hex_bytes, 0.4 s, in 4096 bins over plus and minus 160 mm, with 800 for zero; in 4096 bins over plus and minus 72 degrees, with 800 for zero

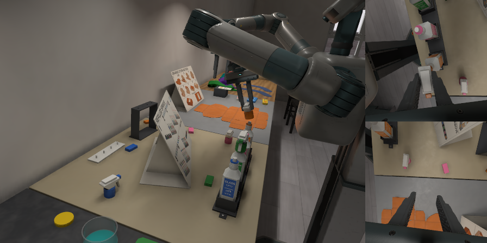R 227 239 1343, 0 100 0, -89 0 45, 51. L 317 310 1047, 32 94 -13, -84 34 42, 27. Base. Camera 563, 3 36 93, 100 -9 0

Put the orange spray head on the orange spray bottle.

7FC8028028008008009A68048458CD800800800DDC800800800
